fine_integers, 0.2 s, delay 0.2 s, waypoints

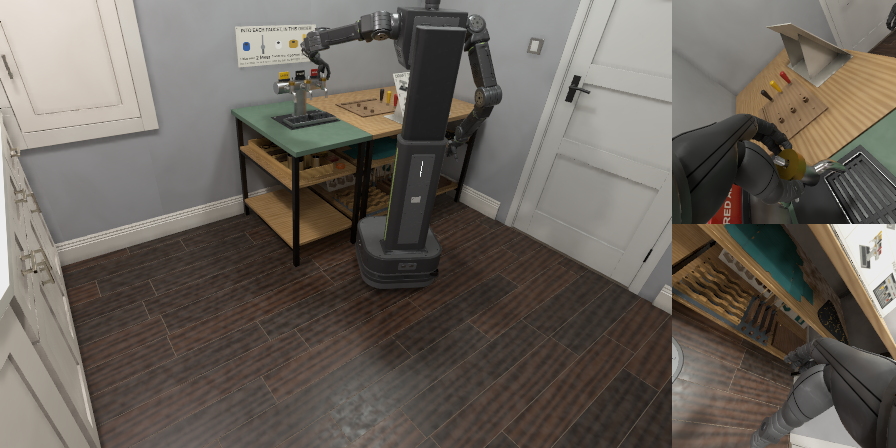R 163 -299 660, -7 -19 -98, 99 13 -10, 81, tips 13 -10 103, 18 89 104, 3 90 105, -11 90 102, -24 88 86. L 535 413 992, 0 -1 -100, -51 86 -1, 36, tips 12 -15 104, 21 -63 105, 5 -63 105, -9 -36 47, -18 -35 43. Base. Camera -1793 637 1515, 83 -12 -55, -12 -99 5
16331,-29872,66002,20030,23137,-2893,8060,1265,-1045,10327,1770,8905,10425,335,8966,10526,-1050,8997,10215,-2363,8790,8573,53481,41281,99230,8368,-30278,118,3571,1159,-1491,10433,2089,-6347,10543,478,-6297,10518,-889,-3573,4700,-1828,-3468,4269,0,0,0

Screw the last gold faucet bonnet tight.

16413,-29893,65987,20087,23049,-2784,8060,1252,-1034,10329,1776,8898,10428,330,8961,10529,-1056,8989,10218,-2367,8783,8577,53469,41365,99141,13987,-28174,-95,3807,1187,-1317,10433,2082,-6446,10542,471,-6433,10514,-889,-3373,5200,-1828,-3368,4669,-9,19,7
